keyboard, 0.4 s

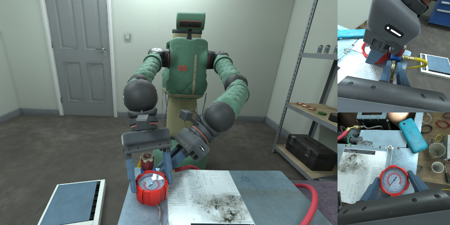R -26 299 339, 19 85 -49, -94 1 -35, 75. L 1 310 410, -72 61 -32, -28 17 94, 15. Camera 336, 2 34 94, 100 -4 0

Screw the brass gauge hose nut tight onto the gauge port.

R> a2 x10 L> a4 f2 w5 k20 l6 x14
